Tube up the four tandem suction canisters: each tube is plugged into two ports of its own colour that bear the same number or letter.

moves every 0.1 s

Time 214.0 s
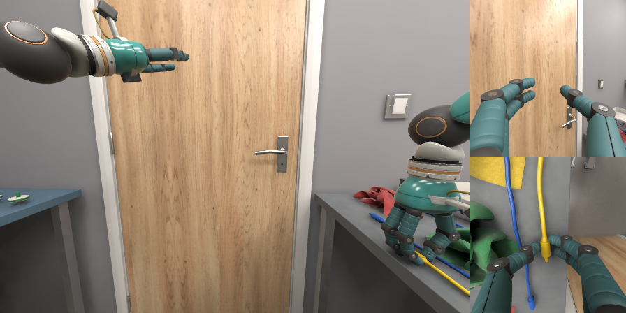C508 R586555320499600500400499506015t500481645i512509647m488517646e605463256 L462454355556469577582507443039t500529646i512473646m488472647e374448267

Rt500520491i500486493m500485494
Rt500528486i500480490m500479491
Rt500525488i500480490m500484493
Rt500524488i500479490m500484493
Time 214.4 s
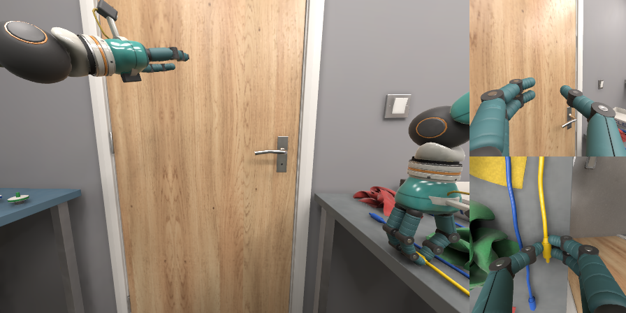C508 R586555320500600500400500506007t500486643i512508645m488511644e605463256 L462454355556469577582507443039t500529646i512473646m488472647e374448267

Rt500524487
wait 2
R502501499 L505503499499501500500
R502497499 L510507497499502501500
R501489500 L518512493498503501500
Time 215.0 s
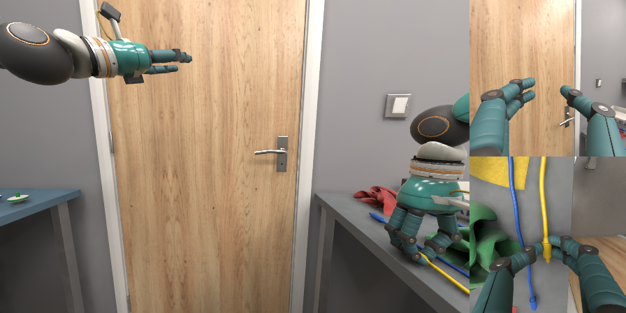C508 R586554319500600500400500506007t500486643i512508646m488511644e605462255 L465456354558470576581507441039t500528646i512473646m488472647e375448268

R500480500t500522489i500480491m500485494 L525518489497504502500
R500474500t500516493i500485493m500490496 L532524486496506503500
R500470500 L538529484495507503500
R500469500i500484493m500489496e500482494 L542530482494507502500e522500524
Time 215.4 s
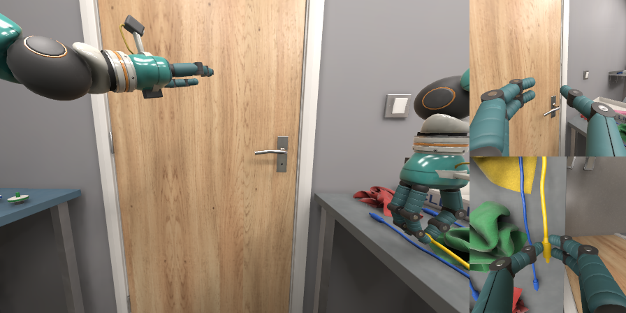C508 R586542319500600500400500506007t500485644i512509646m488511645e606457253 L481467347565477572575505434039t500529646i512473646m488472647e380449275

R501469500500501500500e500482494 L543532482494508503500e526501526
R504469498500503501500e503485492 L544532481494509503500e528503526
R506470496500504503500e506488489 L544534481494509503500
R509470494500506505500e509488485 L545532481495508503500
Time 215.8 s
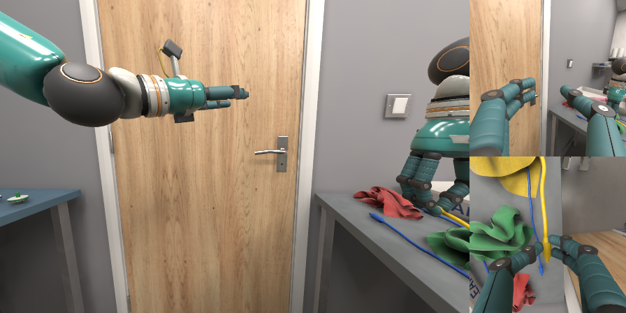C508 R588528318497600501401497510007t500485644i512508646m488511645e608450249 L500481339575486565566502424039t500529646i512473646m488472647e392451286

R512471492500509506500e511489482 L545533480494508503500
R516468489501512507500e514490478 L544534478494508504500
R519461487501514509500e515488473 L542530475495508503500
R522457484501517511500 L538530472495508503500
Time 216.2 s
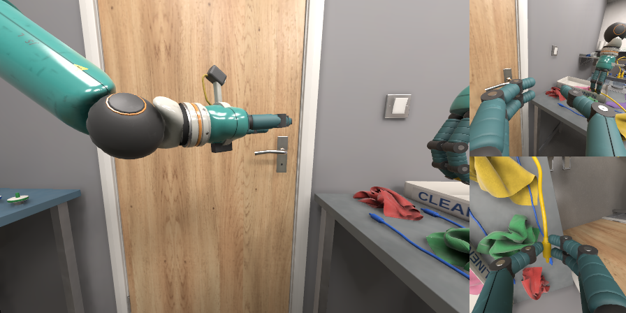C508 R595513313485599504406484529007t500485644i512508646m488511645e614445239 L520496328583495556556498417039t500529646i512473646m488472647e408456296

R524455483501518511500 L534531469495507504500
R524452483502518511500 L532528467496506504500
R524453483501518511500 L532529464497506504500
R522458485501517511500e507492475 L531529462498506504500
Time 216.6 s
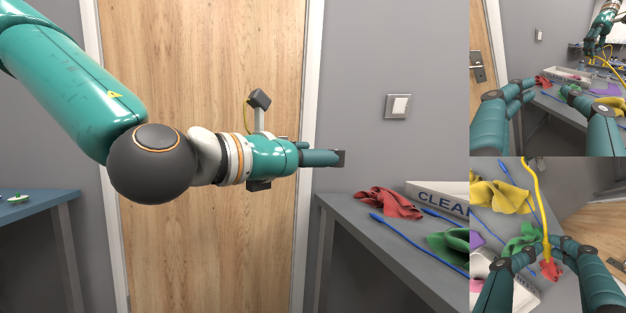C508 R605492305471595513421468553007t500485644i512508646m488511645e620441224 L534509313588502548548497412039t500529646i512473646m488472647e423463302

R519462487501514509500 L530530461499507504500
R515466489501511507500 L529530459499507504500
R511468492500509506500 L529529459499506503500e542522502
R508468495500506504500 L530529458500506503500
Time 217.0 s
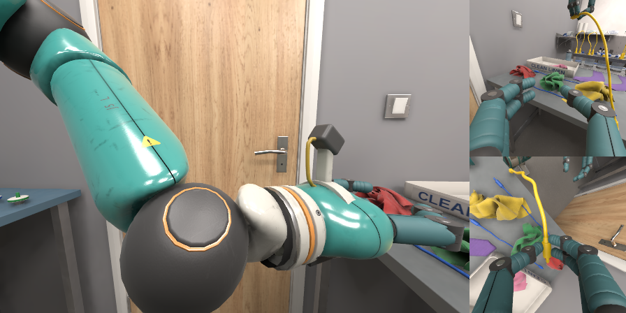C508 R612476301463591520435460564007t500485644i512508646m488511645e622439217 L548522295592507539539498408039t500529646i512473646m488472647e441472304

R504468498500503502500 L530530458500506504500
R501467499 L529529459499506504500
R500467500 L528528460499506504500
R500471501e490488508 L524525464500505504500
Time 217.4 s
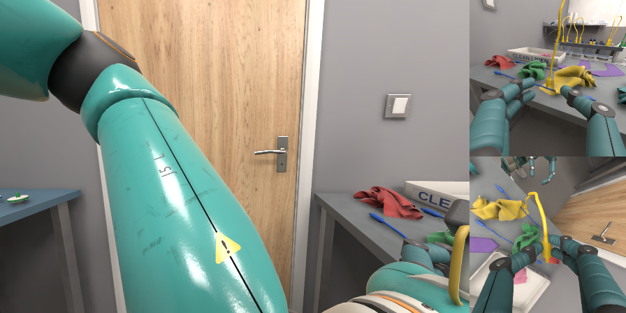C508 R612462301463590521436459565007t500485644i512508646m488511645e619435219 L560534277594513531531500405039t500529646i512473646m488472647e459483301

R500477501 L520520470500505503500
R500484500 L514513481
R500491500 L508508489500502501500
R500495500 L503504495500501501500
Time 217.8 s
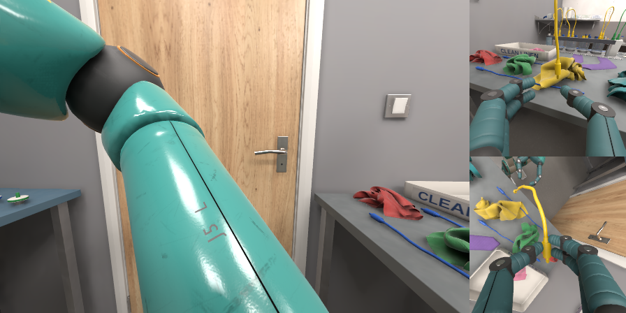C508 R612456300463591520436459565007t500485644i512508646m488511645e616432222 L566540269595515527527500404039t500529646i512473646m488472647e467489298

hold
L500500500
L500500500
hold
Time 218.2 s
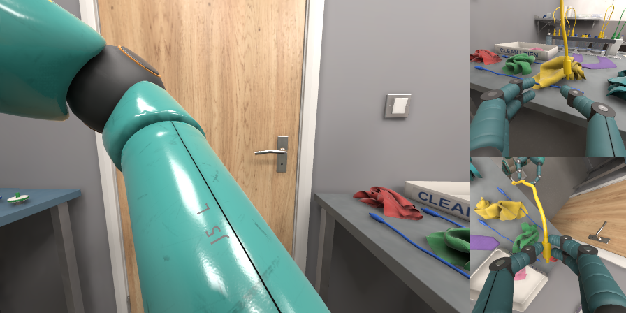C508 R612455300463591520436459565007t500485644i512508646m488511645e616432222 L566540269595515527527500404039t500529646i512473646m488472647e467489297

hold
hold
hold
hold
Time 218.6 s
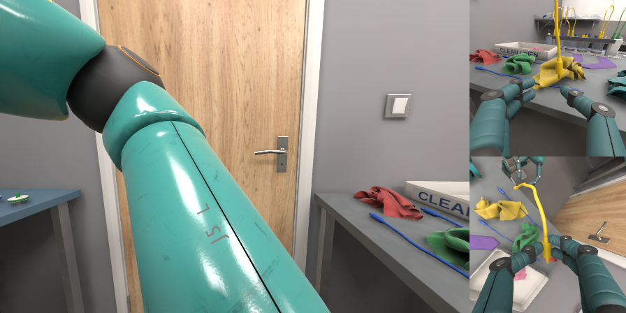C508 R612455300463591520436459565007t500485644i512508646m488511645e616432222 L566540269595515527527500404039t500529646i512473646m488472647e467489297

hold
hold
hold
hold
